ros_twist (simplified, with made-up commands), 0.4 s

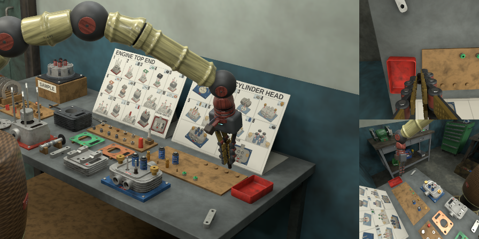R 844 45 143, 16 22 -96, -77 64 2, 7. Base. Camera 596 -1530 929, 5 92 -38, 100 -4 3

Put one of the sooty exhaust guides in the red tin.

twist: {linear: {x: 0.094, y: -0.015, z: -0.021}, angular: {x: 0.12, y: -0.10, z: -0.21}}
gripper: {position: 0.000}
cmd_vel: {linear: {x: 0.000, y: 0.000}, angular: {z: 0.000}}
